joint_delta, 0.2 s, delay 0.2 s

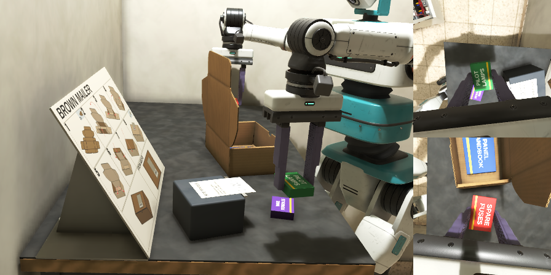R joints 98 66 -84 124 100 -92 -1, 379 -247 975, 8 11 -99, 86 -51 1, 55. L joints 102 29 -102 41 -79 93 -95, 623 335 971, 0 0 -100, 96 -29 0, 47. Torso joints 330. Camera 1147 878 1282, -50 -81 -30, -86 51 4

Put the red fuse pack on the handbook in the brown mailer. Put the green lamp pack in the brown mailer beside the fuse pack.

R487277487405485530505495 L498502500504500497502496 T502
